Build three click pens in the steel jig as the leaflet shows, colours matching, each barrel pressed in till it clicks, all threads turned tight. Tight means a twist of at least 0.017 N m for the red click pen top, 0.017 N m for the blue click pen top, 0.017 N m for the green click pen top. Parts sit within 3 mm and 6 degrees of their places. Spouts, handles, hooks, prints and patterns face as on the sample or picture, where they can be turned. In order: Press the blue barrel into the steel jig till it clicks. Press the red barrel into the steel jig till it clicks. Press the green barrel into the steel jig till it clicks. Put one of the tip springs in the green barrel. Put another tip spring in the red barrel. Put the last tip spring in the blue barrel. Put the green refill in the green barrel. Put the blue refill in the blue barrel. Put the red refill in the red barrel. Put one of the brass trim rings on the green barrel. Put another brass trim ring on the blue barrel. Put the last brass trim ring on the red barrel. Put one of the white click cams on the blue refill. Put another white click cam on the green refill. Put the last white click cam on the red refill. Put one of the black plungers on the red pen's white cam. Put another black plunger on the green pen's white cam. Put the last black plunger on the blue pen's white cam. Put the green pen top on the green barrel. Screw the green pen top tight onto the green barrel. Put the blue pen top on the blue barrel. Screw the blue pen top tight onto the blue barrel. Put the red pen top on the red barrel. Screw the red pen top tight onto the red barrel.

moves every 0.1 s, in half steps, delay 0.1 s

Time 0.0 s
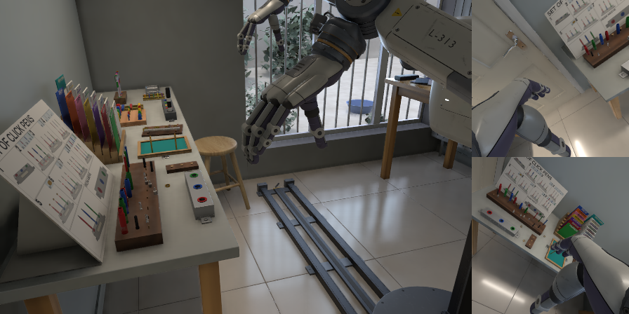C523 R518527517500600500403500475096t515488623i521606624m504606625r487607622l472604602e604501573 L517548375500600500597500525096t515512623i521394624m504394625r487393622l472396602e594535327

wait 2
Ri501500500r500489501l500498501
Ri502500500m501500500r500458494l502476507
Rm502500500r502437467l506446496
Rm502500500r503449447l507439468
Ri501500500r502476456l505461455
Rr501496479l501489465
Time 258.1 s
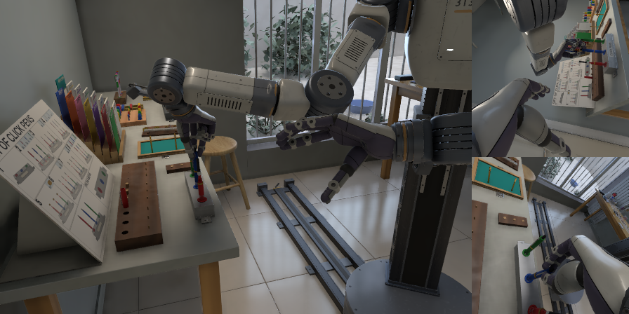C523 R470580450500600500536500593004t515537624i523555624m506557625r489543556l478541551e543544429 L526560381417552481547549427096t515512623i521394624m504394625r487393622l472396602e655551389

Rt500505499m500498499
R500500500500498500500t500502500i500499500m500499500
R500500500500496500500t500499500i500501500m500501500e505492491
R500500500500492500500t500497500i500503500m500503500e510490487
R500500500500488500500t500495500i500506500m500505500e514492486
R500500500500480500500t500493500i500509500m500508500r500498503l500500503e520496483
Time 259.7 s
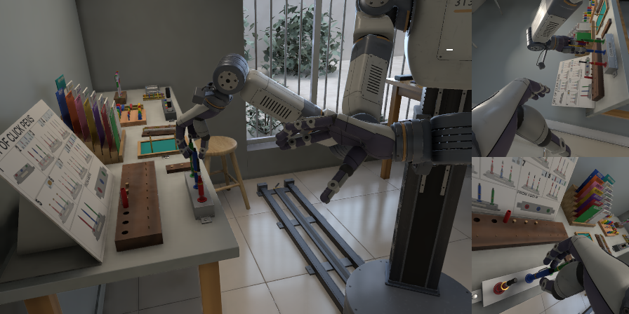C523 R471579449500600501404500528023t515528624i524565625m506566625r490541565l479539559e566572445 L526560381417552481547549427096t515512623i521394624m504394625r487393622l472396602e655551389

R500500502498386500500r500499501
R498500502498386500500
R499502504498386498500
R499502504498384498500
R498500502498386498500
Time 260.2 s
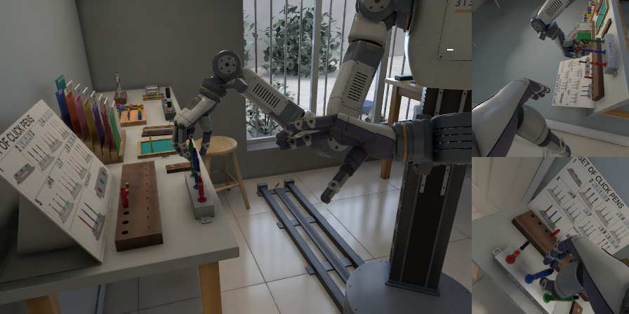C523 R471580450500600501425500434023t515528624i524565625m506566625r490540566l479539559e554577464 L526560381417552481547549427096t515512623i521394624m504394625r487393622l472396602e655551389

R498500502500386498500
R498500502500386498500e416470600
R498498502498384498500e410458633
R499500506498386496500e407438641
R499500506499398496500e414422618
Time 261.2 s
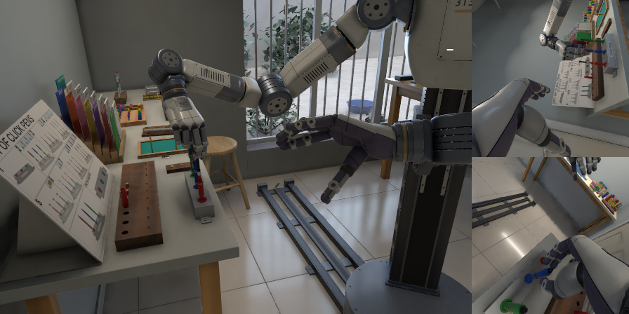C523 R471579450500600500551500414023t515528624i524565625m506566625r490540566l479539559e523558501 L526560380417552481547549427096t515512623i521394624m504394625r487393622l472396602e655551389

hold
Rt500504500i500495500m500495500
hold
Rt500504500i500495500m500495500
Rt500503500i500494500m500495500
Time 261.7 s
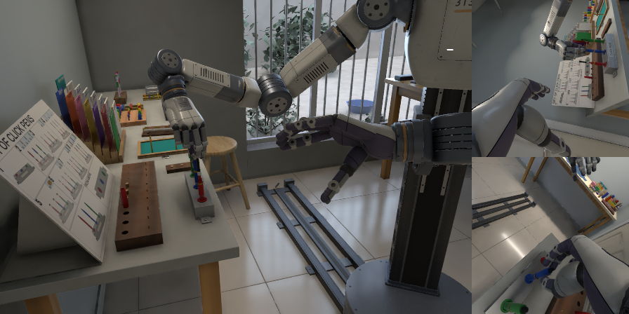C523 R471579450500600500552500414015t515531624i524561626m506562625r490540566l479539559e523558501 L526560381417552481547549427096t515512623i521394624m504394625r487393622l472396602e655551389

Rt500503500m500495500
Rt500503500
Rt500504500
Rt500501499i499498499
Rt500505499i499496499m500497499r500500498l500500499
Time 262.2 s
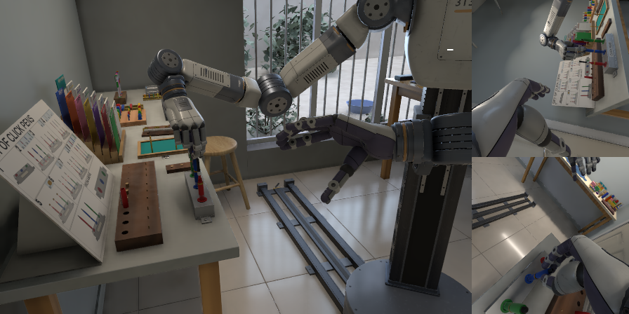C523 R471579450500600500551500414007t515535624i524556626m506557625r490540566l479539559e523558501 L526560381417552481547549427096t515512623i521394624m504394625r487393622l472396602e655551389

Rt500503499i499497499m500498499r500500497l500500497
R498500500500512500500t500504499m500498499e504500518
R500500500500534500500t500505498i499497499m500497498r500500497e513504541
R500500500500564500500t501506498r500500497l501501498e532516558
R502500500500592500500t501507498i499496499m500496499l501501498
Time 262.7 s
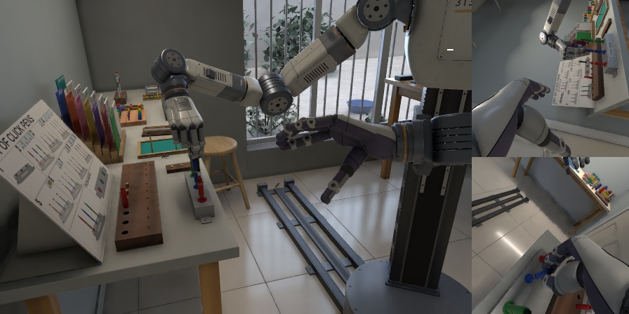C523 R471580450500600500531500405005t515535624i523555625m506556625r490540562l478540556e526559508 L526560380417552481547549427096t515512623i521394624m504394625r487393622l472396602e655551389

R502500500500608500500r500500497l501501498
R502500500500616500500t500508498i499495499l500500498
R502500498500618500500t501509497i499495498m499495498r500501497l500500498
R502500498500618500500t501510497l500500498e561552472
R500502498500616500500r500501498l500501498
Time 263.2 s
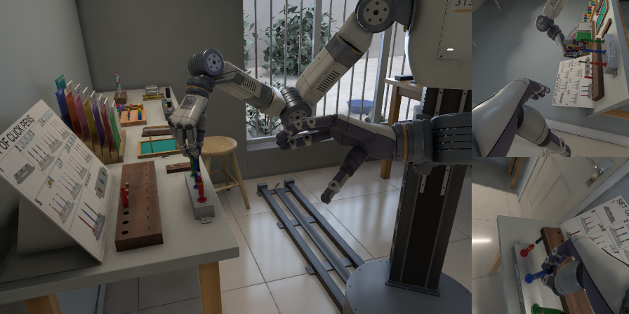C523 R471580450501600500438500421004t515536624i523554625m506555625r490541558l478541553e542572509 L526560381417552481547549427096t515512623i521394624m504394625r487393622l472396602e655551389

R500502498502618500500r500501498
R500502498502618500500t500509497r500501499l500501499
R499500496502618500500e514520407
R499500496502616500500r500502499e510512388
R499502496502618498500
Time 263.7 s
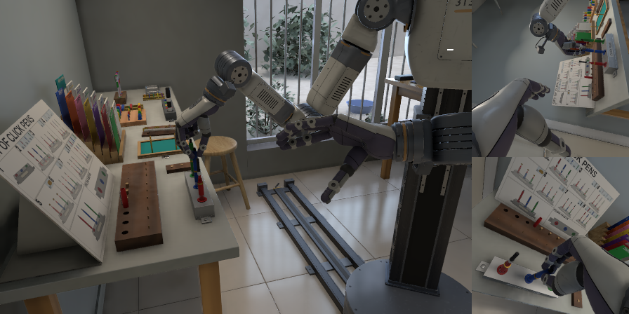C523 R471580450500600499401500512003t515536624i523554625m506555625r490542556l478542551e549579489 L526560381417552481547549427096t515512623i521394624m504394625r487393622l472396602e655551389

R499502496502618498500e499486369
R498500498502618498500e512472339
R499500496504610498500e515456333
R501500494504598498500e504442358
R503500494504570498500e498448404
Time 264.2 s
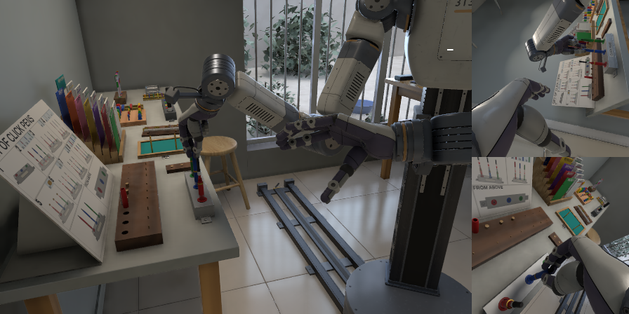C523 R470580450500600499453501588003t515536624i523554625m506555625r490543556l478542551e551571454 L526560380417552481547549427096t515512623i521394624m504394625r487393622l472396602e655551389

R502500498502536498500
hold
R500500500
hold
hold
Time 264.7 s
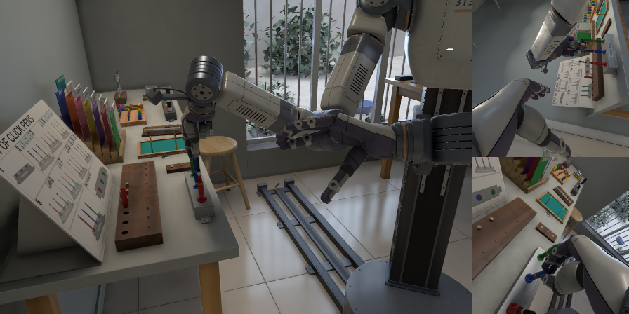C523 R471580450500600500468500595003t515536624i523554625m506555625r490543556l478542551e550567448 L526560381417552481547549427096t515512623i521394624m504394625r487393622l472396602e655551389

hold
R500500500500498500500t500505499i500497499m500497499
R500500500500496500500t500499500i500499500m500499500
R500500500500492500500t500498500i500502500m500502500
R500500498500488500500t500496500i500505500m500504500
R500500498500478500500t500492500i500511500m500510500r500499502l500499501
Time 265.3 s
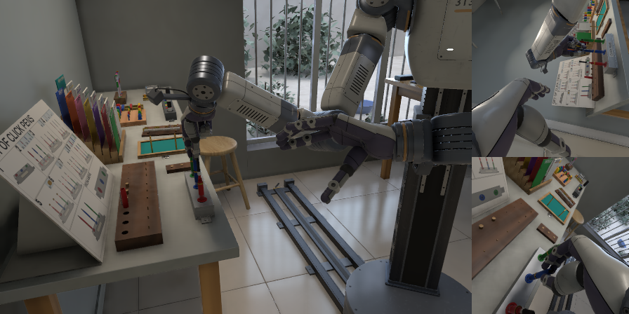C523 R471580450500600500464500593007t515534624i524555625m506556625r490543556l478542551e551568448 L526560381417552481547549427096t515512623i521394624m504394625r487393622l472396602e655551389

R500500500500464500500i500511500m500510500r500497503l500500503
R502502500500434500500t500497500i500507500m500506500r500499505l500499503
R502502500498404500500i500502500m501502500r500499503l501498506
R502500502498388500500r499501505
R501498504498384502500r500499505l500500503e515540587
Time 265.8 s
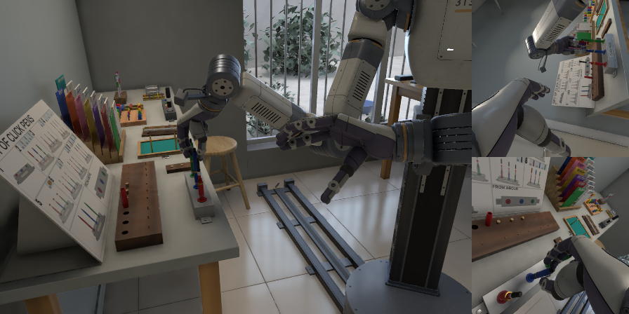C523 R471580449501600500415501553023t515528624i524566625m506566625r490541561l478539557e557577459 L526560381417552481547549427096t515512623i521394624m504394625r487393622l472396602e655551389

R500498502500384502500r500499505l500500502
R500500502500382500500t500499500
R500500502498382500500
R500500502498384500500
R498498502498382500500
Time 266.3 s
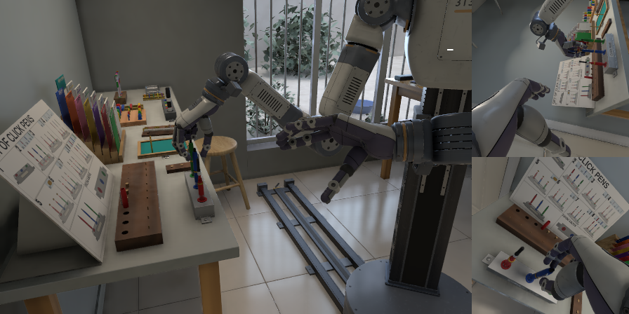C523 R471580450500600501406501466023t515528624i524566625m507566625r490540566l478539559e555581477 L526560381417552481547549427096t515512623i521394624m504394625r487393622l472396602e655551389

R498498502498384498500
R499498504498396498500
R498500502498414498500
R498500502498446498500
hold
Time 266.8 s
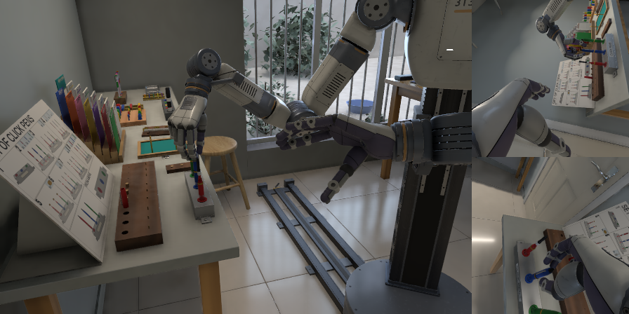C523 R471580450500600501469501405023t515527624i524566625m507566625r490540566l478539559e541574494 L526560381417552481547549427096t515512623i521394624m504394625r487393622l472396602e655551389

hold
hold
Rt500504500i500496500m500495500
hold
Ri500495500m500495500
Rt500503500i500495500m500495500
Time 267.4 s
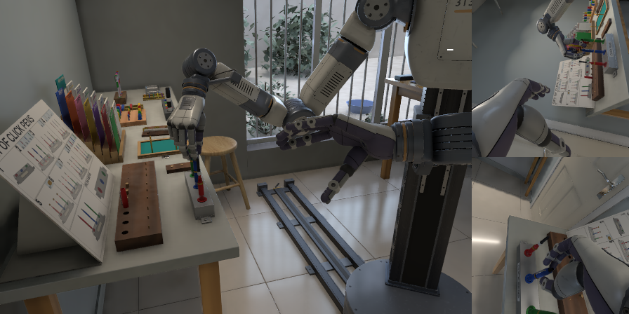C523 R471580450501600500471500404016t515531624i524563625m507562625r490540566l478539559e540574494 L526560381417552481547549427096t515512623i521394624m504394625r487393622l472396602e655551389

Rt500503500i500495500m500495500
Ri500496500
Rt499503501
Rt499503501
Rt499500500
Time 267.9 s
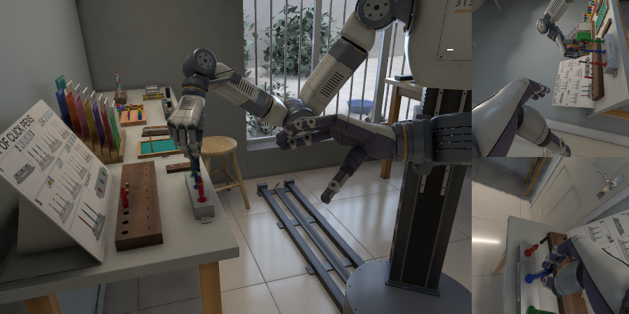C523 R471580450501600500470500404008t515534625i524557625m507557626r490540566l478539559e540574494 L526560381417552481547549427096t515512623i521394624m504394625r487393622l472396602e655551389

Rt501504498i499497499m500497499r500500499
R500500500500502500500r500500497l501500498
R500500500500520500500t501503499
R500500500500546500500t500504499m499497499r500500497l501500497e531520478
R502500498500576500500t500505498i500497499r500500497
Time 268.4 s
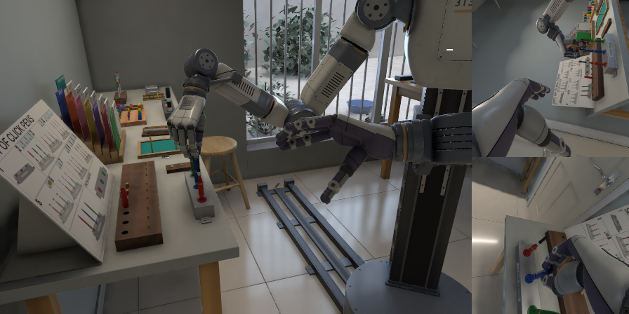C523 R471580450501600500462500407006t515535624i523556625m507556625r490540564l479539557e541574493 L526560381417552481547549427096t515512623i521394624m504394625r487393622l472396602e655551389

R502500498500598500500t500506498m499497498r500500497l500500498
R502500498500610502500t501507498m500496498r500500497l500500498
R500500498502612502500t501508498i499496499r500500497l500501498e549518429
R500500498502612500500t501509497m500496498l501501498
R500500498502612500500r500501498l500501498
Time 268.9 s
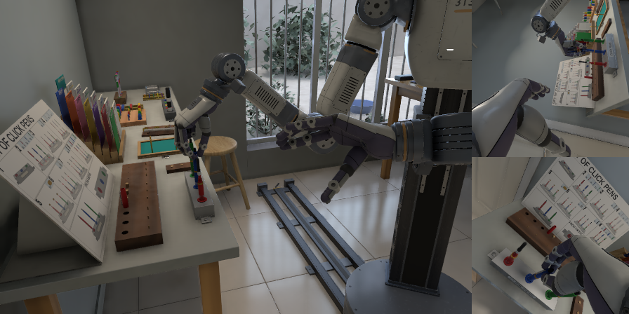C523 R471580450501600499402501478004t515536624i524555625m506555625r490540559l479540554e556581477 L526560381417552481547549427096t515512623i521394624m504394625r487393622l472396602e655551389

R500500498502614500500t500509497i499495498m500495498r500501498l500501498
R499500496502614500500
R499500496502614500500r499501499l500501499
R500500498502614500500e476458422
R498500498502612500500
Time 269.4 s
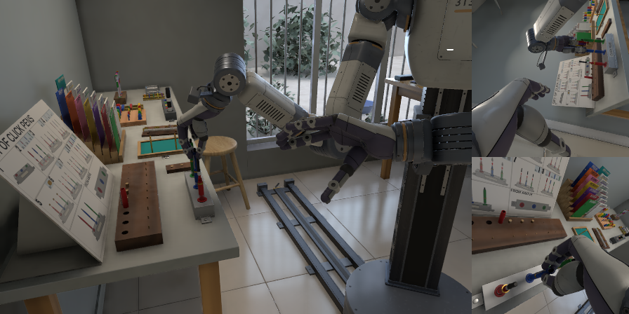C523 R471580450500600499428501569004t515536623i524555625m506555625r490541557l478542551e556575456 L526560381417552481547549427096t515512623i521394624m504394625r487393622l472396602e655551389

R498500500502614500500r500502499
R496500501502612498500e461416404
R498500500502612498500e464392392
R499500496502598498500e463382404
R502500498502584498500e461390432
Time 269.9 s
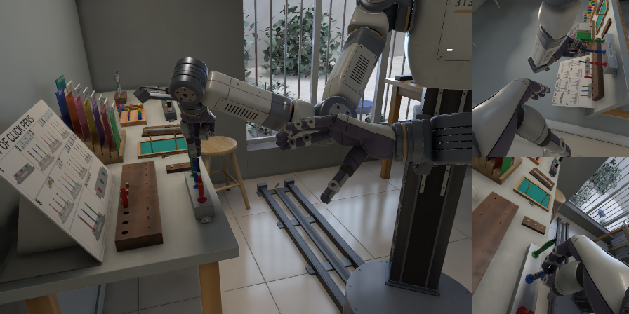C523 R470580450500600500507500600004t515536623i524555625m506555625r490543556l478542551e549559438 L526560381417552481547549427096t515512623i521394624m504394625r487393622l472396602e655551389

R500500498500550500500
R500498498500520500500
R500500500
hold
hold
hold
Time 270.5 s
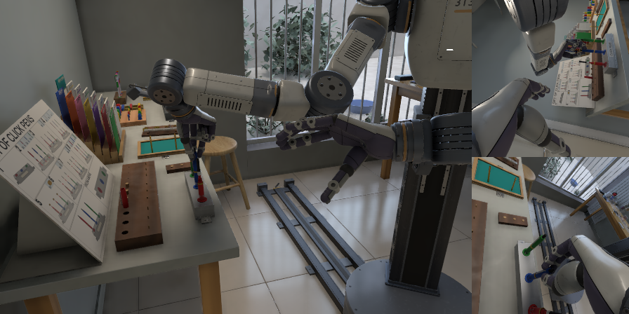C523 R471580450500600500536500593004t515536623i524555625m506555625r490543556l478542551e543545429 L526560381417552481547549427096t515512623i521394624m504394625r487393622l472396602e655551389

R500500500500498500500t500504499i499498499m500497499e505492491
R500500500500496500500t500501500i500500501m500499500e506488487
R500500498500492500500t500498500i500502500m500502500e510490487
R500500500500488500500t500496500i500504500m500504500e513496488
R500500500500480500500t500492500i500510500m500510500r500499502l500499501
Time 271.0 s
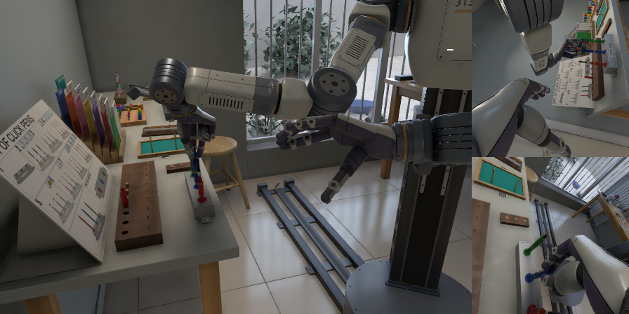C523 R471580450500600500532500595007t515534624i524556625m507557625r490543556l478542551e544543428 L526560381417552481547549427096t515512623i521394624m504394625r487393622l472396602e655551389

R500500500500466500500i500510500m500510500r500500504l500500503
R500500500500436500500t500497500i500506500m500506500r500499503l500499504
R502500500500406500500r500498506
R502500500500390502500r500498505l501497504e581574516
R502500500500386502500r500500503l501498503e565592550
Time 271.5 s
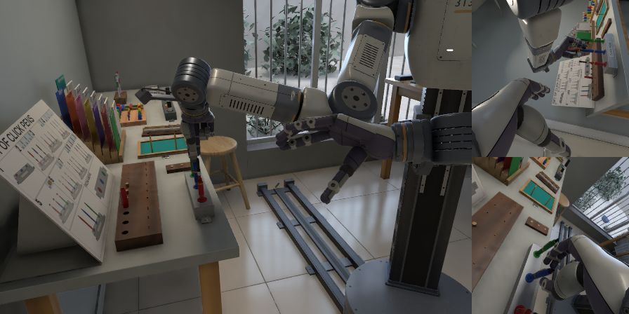C523 R471580449501600500481501598023t515528624i524566625m507566625r490541562l478541555e554550426 L526560380417552481547549427096t515512623i521394624m504394625r487393622l472396602e655551389

R502500502500386500500r500500502l501499503e546600579
R502500502500384500500t500499500r500500502e529586585
R500500500500384500500
R500500500498384500500l500500501e503550570
R500500500498384500500
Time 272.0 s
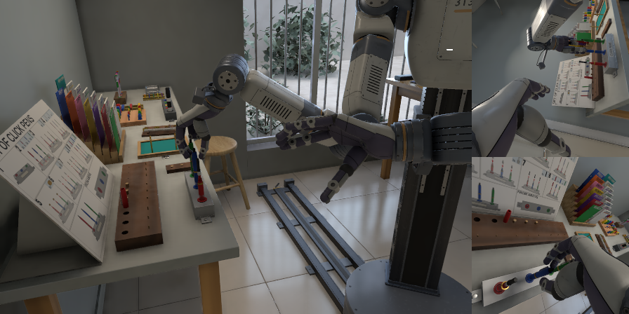C523 R471580449501600500404500528023t515528624i524566625m507566625r490540566l479539559e565572445 L526560381417552481547549427096t515512623i521394624m504394625r487393622l472396602e655551389

R501500504498384500500
R499500504498386500500
R499500504498386500500
R500500502498386498500
R500500502500384498500
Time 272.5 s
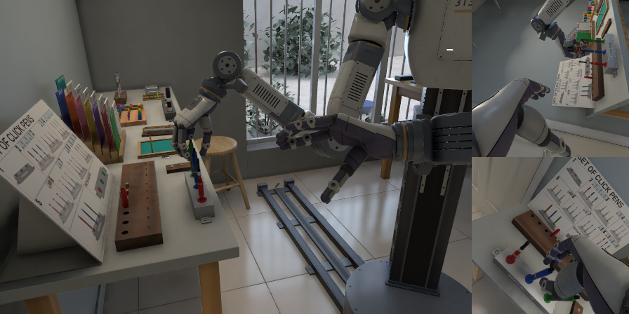C523 R471580450500600501424500435023t515527624i524566625m507566625r490540566l479539559e554577464 L526560381417552481547549427096t515512623i521394624m504394625r487393622l472396602e655551389

R499500504498384498500
R497500504498384498500e416470598
R496498502498386498500e410456629
R499498504500388498500e407436639
R499500506499398496500e414422618
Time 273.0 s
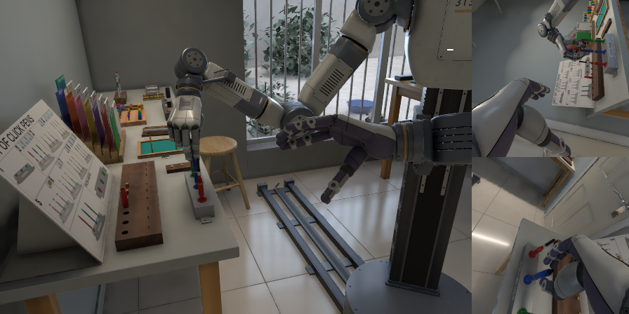C523 R471579449498600500514501401023t515527624i524566625m507566625r490540566l479539559e533568490 L526560381417552481547549427096t515512623i521394624m504394625r487393622l472396602e655551389

R499500506499414496500e426418586
R499500504499450496500
Re480474519
R500498502498498498500
hold
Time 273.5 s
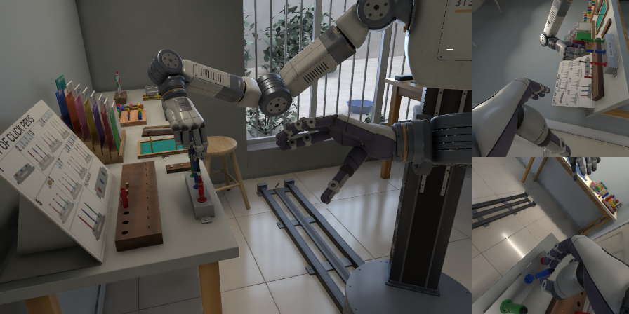C523 R471580450500600500552500414023t515527624i524566625m507566625r490540566l479539559e523557502 L526560380417552481547549427096t515512623i521394624m504394625r487393622l472396602e655551389

R498500502500500500500
hold
hold
Rt500503500i500496500m500495500
hold
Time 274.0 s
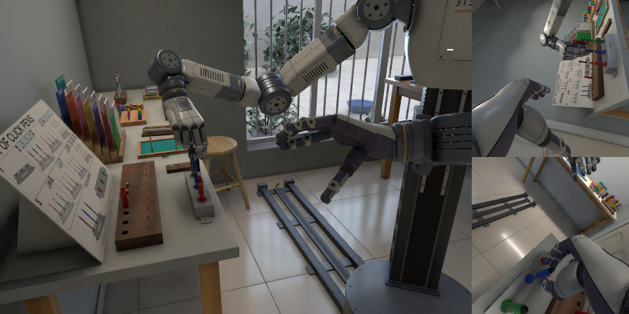C523 R471580450500600500552500414023t515527624i524566625m507566625r490540566l479539559e523557502 L526560381417552481547549427096t515512623i521394624m504394625r487393622l472396602e655551389

Rt500503501i500495500m500495500
Rt500503501i500495500m500495500
Rt500503500i500495500m500495500
Rt500505500i500496500
Rt500502500i500499500m500499500
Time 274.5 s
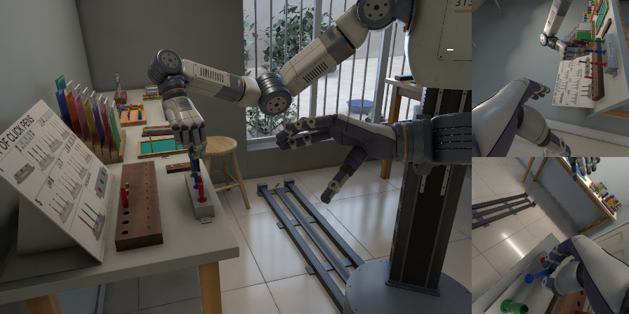C523 R471580450500600500552500414011t515532625i524558625m507558626r490540566l479539559e523557502 L526560381417552481547549427096t515512623i521394624m504394625r487393622l472396602e655551389

Rt500505498i499499499m500498498r500500499l500500499
Rt500507498i499498499m499497498r500500497l501500497
Rt500504499i500499500m499498499
R500500500500512500500i500499500m500497499r500500497e505504511
R500500500500534500500t500504499i500498499r500500497l500501498e514508532
R502500500500562500500t500505498i499497499m500496499l500500498e531518552
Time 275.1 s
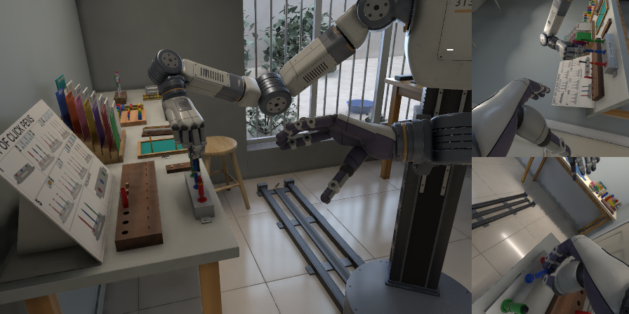C523 R471580450500600500547500412006t515536624i523556625m506557625r490540562l479539557e524558505 L526560380417552481547549427096t515512623i521394624m504394625r487393622l472396602e655551389

R502500500500588500500t500506498r500500497l500501498
R502500500500606500500r500500497l500501498
R502500498500612500500t500507498i500497499m500496498l501501498
R502500498500614500500t500508498r500501498l500501498
R502500498500614500500t500509498i499496499m500495498r500501498l500501498e559550476
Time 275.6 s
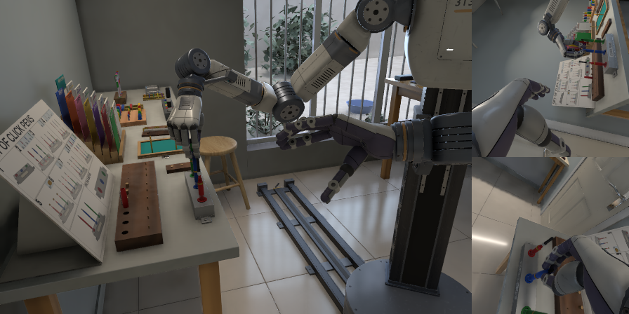C523 R471580450500600500467500406004t515536624i523555625m506556625r490540558l479540553e539570511 L526560381417552481547549427096t515512623i521394624m504394625r487393622l472396602e655551389

R502500498500614500500t500509497
R502502498500614500500i499496499m500494498r499501499l500501499
R499502496502614500500t501509497i499495498
R499502496502614500500
R499502496502614500500r500501499e511514394
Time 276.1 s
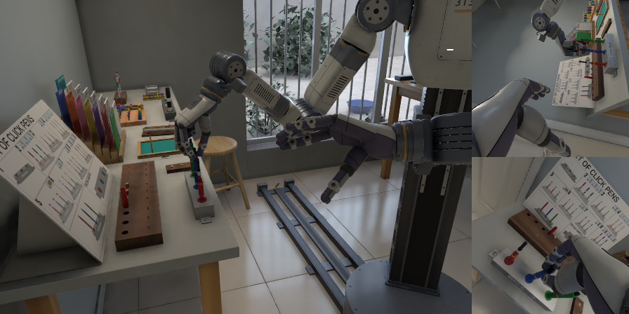C523 R471580450500600500403500476004t515537624i523554625m507556625r490542557l478542551e548578497 L526560381417552481547549427096t515512623i521394624m504394625r487393622l472396602e655551389

R499502496502614498500
R499502496502614498500e498490375
R498500498502616498500e509478350
R500500498502616498500e518460324
R501502494502614498500e504442340
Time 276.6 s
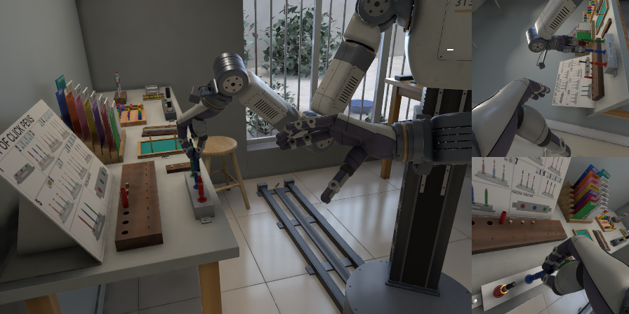C523 R470580450499600499420500560004t515536624i523554625m507556625r490543556l478542551e550577472 L526560381417552480547549427096t515512623i521394624m504394625r487393622l472396602e655551389

R501502494502614498500e488422362
R500500498502614498500e477400370
R500500498501608496500e471382381
R499500496501594496500e462382410
R499500494502568498500e465406446
